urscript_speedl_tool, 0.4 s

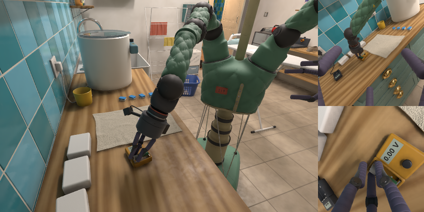R -68 413 382, -43 86 -26, -9 25 96, 17. L 401 177 476, -96 13 27, 27 0 96, 102. Camera 452, 1 51 86, 100 -2 0

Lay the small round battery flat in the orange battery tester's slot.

speedl(in_tool([-0.005, 0.001, -0.003, 0.00, 0.00, 0.00]), a=5) # right
rq_move(176) # right
speedl(in_tool([0.000, 0.000, 0.000, 0.00, 0.00, 0.00]), a=5) # left
rq_move(0) # left
